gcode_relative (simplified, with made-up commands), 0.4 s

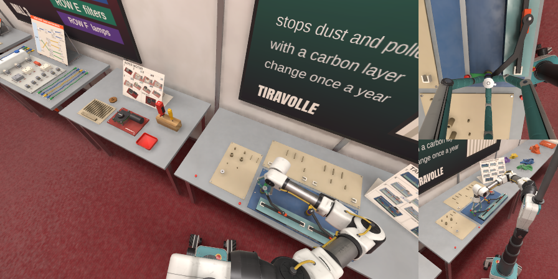R 468 -278 75, 0 0 -100, -64 77 1, 21, tips 0 -17 198, 15 9 199, -14 9 199. Base. Camera 48 -1 1180, 55 8 -83, 13 -99 -1

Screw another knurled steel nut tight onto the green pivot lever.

G91 G1 X-0.2 Y0.3 Z0.6 A-0.1 B0.1 C-45.0 S6.5
